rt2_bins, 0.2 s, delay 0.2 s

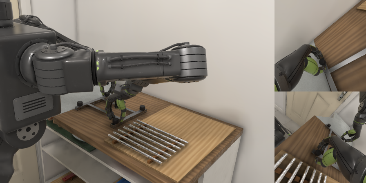R 383 -81 39, 0 -1 -100, -3 100 -1, 33, tips 15 23 124, 24 71 125, 6 70 125, -10 40 66, -21 39 59. L 552 151 38, -1 -1 -100, -100 2 1, 33, tips 15 -23 124, 24 -71 125, 6 -71 125, -10 -40 66, -21 -39 60. Base. Camera -284 -731 524, 72 59 -37, 65 -76 4

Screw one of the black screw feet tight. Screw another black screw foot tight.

0 128 128 127 128 128 201 166 128 128 128 128 128 128 128 128 128 128 128 128 128 128 128 129 127 127 129 128 207 166 128 128 128 128 128 128 128 128 128 128 128 128 128 128 128 128 128 128
